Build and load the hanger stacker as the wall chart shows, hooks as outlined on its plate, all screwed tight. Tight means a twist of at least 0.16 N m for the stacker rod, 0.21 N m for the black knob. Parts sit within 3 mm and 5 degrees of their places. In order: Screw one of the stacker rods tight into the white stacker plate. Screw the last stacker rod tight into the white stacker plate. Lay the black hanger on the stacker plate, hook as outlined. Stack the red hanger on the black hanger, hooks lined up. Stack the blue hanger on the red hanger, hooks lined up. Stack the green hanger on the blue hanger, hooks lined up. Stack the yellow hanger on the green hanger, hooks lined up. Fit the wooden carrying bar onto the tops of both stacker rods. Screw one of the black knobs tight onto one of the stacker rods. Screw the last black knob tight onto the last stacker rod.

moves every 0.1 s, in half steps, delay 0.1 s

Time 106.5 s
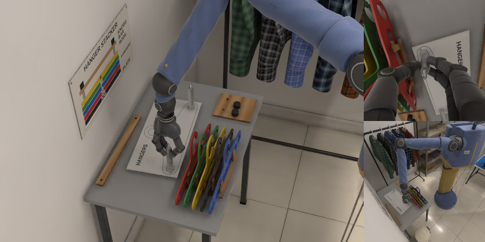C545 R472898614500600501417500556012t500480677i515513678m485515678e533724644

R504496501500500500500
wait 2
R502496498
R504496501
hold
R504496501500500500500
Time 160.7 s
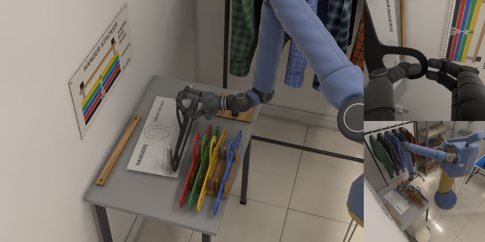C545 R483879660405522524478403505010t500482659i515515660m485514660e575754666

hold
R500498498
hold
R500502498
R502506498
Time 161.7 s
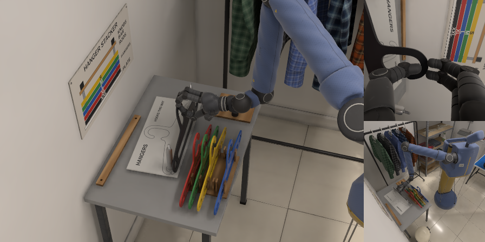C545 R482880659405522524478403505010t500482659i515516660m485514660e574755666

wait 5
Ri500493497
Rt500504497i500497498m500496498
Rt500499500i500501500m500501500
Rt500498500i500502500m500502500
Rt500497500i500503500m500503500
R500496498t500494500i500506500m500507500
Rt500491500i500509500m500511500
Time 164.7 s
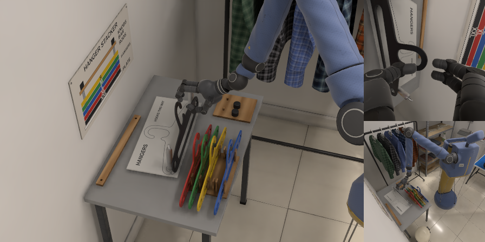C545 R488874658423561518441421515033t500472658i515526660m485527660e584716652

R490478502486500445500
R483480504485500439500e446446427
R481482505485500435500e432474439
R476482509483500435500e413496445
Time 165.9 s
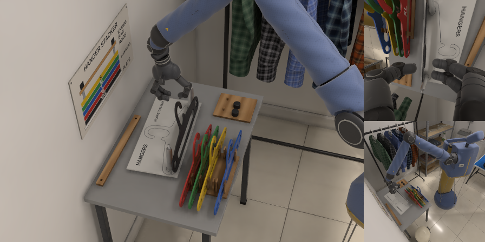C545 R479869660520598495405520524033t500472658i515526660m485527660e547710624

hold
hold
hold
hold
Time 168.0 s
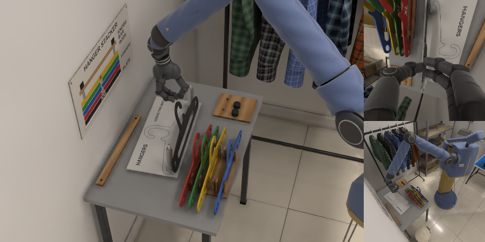C545 R479869660520598495405520523000t500492667i515506669m485507669e546710624

Rt500500501i500502504m500502504
Rt500500501i500504504m500503504
R500498498500500498500t500497503i500505504m500505504
R498500498t500492507i500505504m500505504
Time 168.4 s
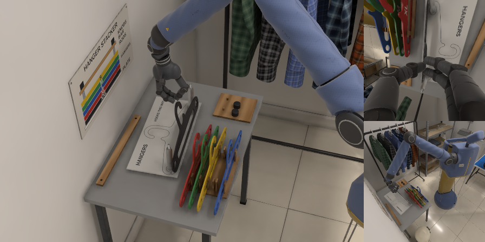C545 R479869660520598495405520523000t500492670i515510674m485510674e546710624

R496502497500502498500i500504503m500504503
R497500495498502498500
R499500496i500501501m500501501
hold
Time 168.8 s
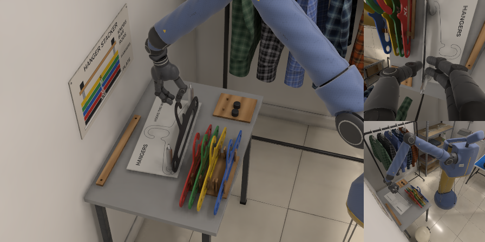C545 R478870660522597494406523524007t500484676i515514677m485514678e544712623

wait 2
R504498499
R504504499
R506508499
R506508499
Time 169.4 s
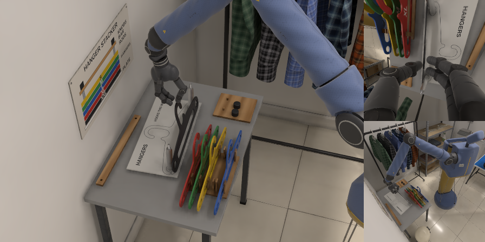C545 R478871659522597494406523524008t500484676i515514678m485515678e544712623

R506506499
R506506499502498500500
R506506499
R507508497
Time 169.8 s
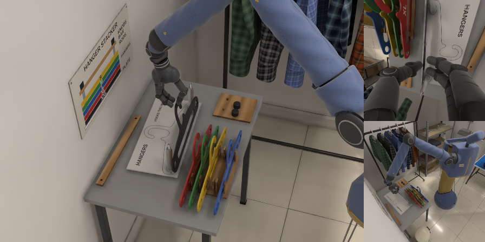C545 R479874659522597495405523523008t500484676i515514678m485515678e543713624

R506508499
R506508501
R506508499
R506508499
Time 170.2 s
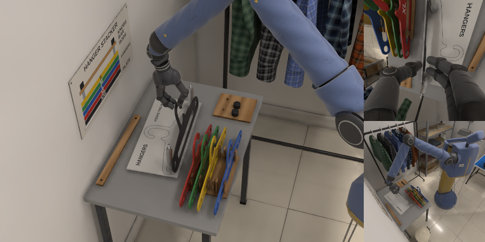C545 R479876659522597495405522523008t500484676i515514678m485515678e543715625

R504506499
hold
hold
Rt500502500i500498500m500498500
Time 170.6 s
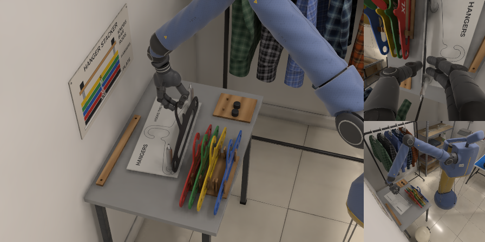C545 R480878659522597495405522523008t500484676i515514678m485515678e542716625

Rt500516493i500485493m500485493
hold
Rt500519491i500484492m500485492
Rt500524488i500482491m500482491
hold
Rt500523488
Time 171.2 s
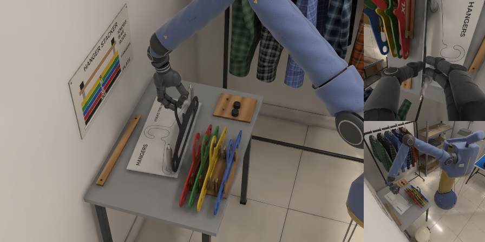C545 R480878659522597495405522523000t500489675i515511676m485510676e543716625

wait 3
R508490497
R515484496500500502500
R521484495501500506500
R525486494502500510500
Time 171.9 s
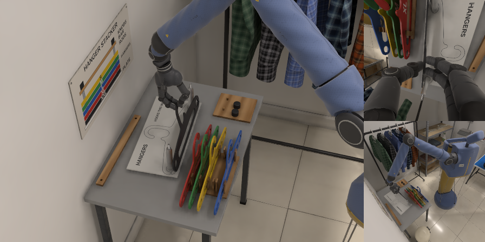C545 R481876659521598495405521523000t500489675i515511676m485510676e544714625

R529486494502500512500
R531486494502500514500
R531488494502500514500
R527488494502500512500
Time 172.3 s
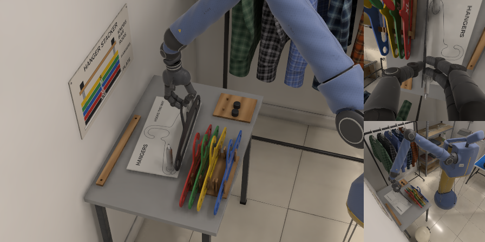C545 R487874658511599497403511523000t500489675i515511676m485510676e554708628

R517494494
R507496497502500502500
hold
hold
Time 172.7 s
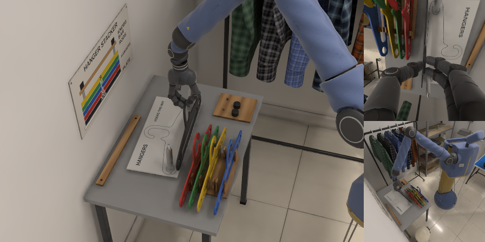C545 R489873657507600499403507523000t500489675i515511676m485510676e559705630

R504496501
R504490501e490504501
R504480499e490494501
R502470498e490484502
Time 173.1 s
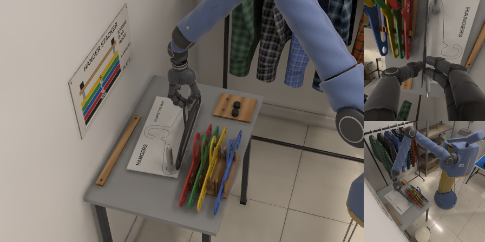C545 R489873657507600499403507523000t500489675i515511676m485510676e559704629

R502460498e491476505
R502452498e493470505
R502446498e495466503
R504450501e493468503
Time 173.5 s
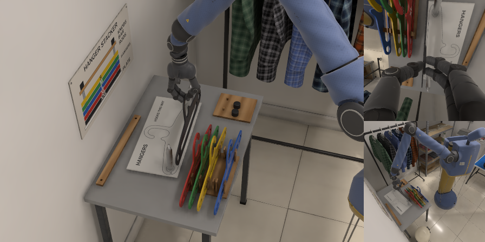C545 R489864657507600499403507523000t500489675i515511676m485510676e559697629

R504454501e491470505
R502456500e489472504
R502456500e491472505
R502456498e491472505
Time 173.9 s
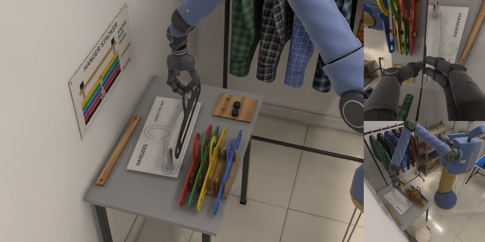C545 R489854657507600499403507523000t500489675i515511676m485510676e560687629

R504456499e491472505
R504458501e489472504
R504456501e489470504
R502454498e491470505
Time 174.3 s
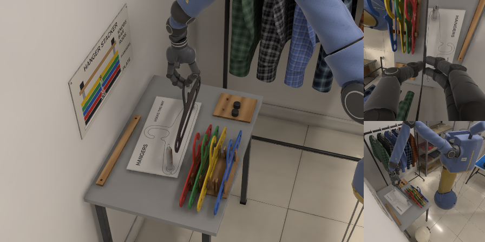C545 R489846657507600499403507523000t500489675i515511676m485510676e560678628

R502454498e491470505
R502454498e491470507
R504454501e489470506
R504454501e489470504
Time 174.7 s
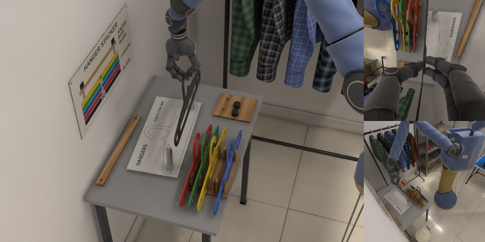C545 R489837657507600499403507523000t500489675i515511676m485510676e560669629

R504454501e489470504
R502456498e491472507
R502456498e489472506
R502464498e485476508
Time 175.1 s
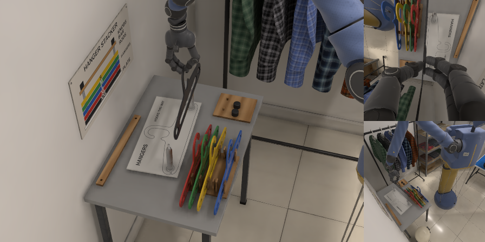C545 R489827657507600499403507523000t500489675i515511676m485510676e560660629

R504474499e485486508
Re489500506
hold
hold
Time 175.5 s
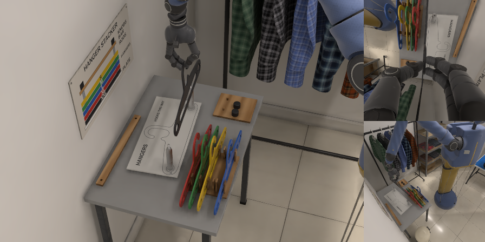C545 R489824657507600499403507523000t500489675i515511676m485510676e559654629

R502492500
hold
R502496498
R495514505501502508500
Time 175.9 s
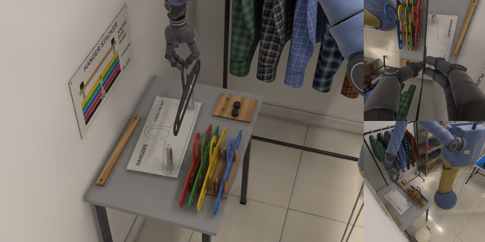C545 R489823657507600499403507523000t500489675i515511676m485510676e559654629

R482538513505502521500
R474566523507500531500e503552549
R471588530511496538500e500568555
R479604533512492540500e496582558
